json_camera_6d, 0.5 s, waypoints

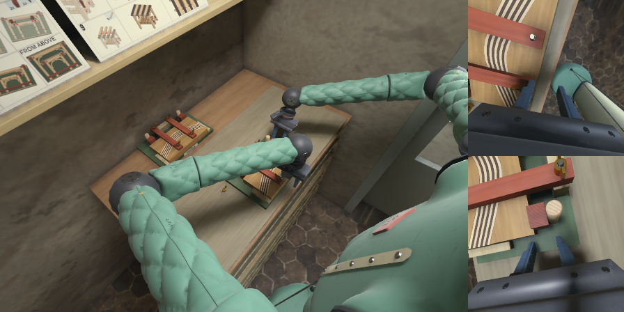R 205 -77 1133, -20 80 57, -76 -49 42, 40. L 217 96 945, 5 60 80, 79 47 -40, 44. Base. Camera 914, -5 -60 -80
{"right": {"position": [0.205, -0.077, 1.133], "rotation": [-0.613, 0.355, -0.706, -0.765, -0.490, 0.418], "gripper": 0.040}, "left": {"position": [0.217, 0.096, 0.945], "rotation": [0.613, -0.650, 0.449, 0.789, 0.470, -0.397], "gripper": 0.044}, "base": [0.000, 0.000, 0.000]}

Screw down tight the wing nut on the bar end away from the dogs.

{"right": {"position": [0.204, -0.069, 1.140], "rotation": [-0.620, 0.363, -0.696, -0.762, -0.491, 0.423], "gripper": 0.040}, "left": {"position": [0.187, 0.084, 0.958], "rotation": [0.614, -0.647, 0.452, 0.788, 0.462, -0.407], "gripper": 0.044}, "base": [0.000, 0.000, -0.002]}
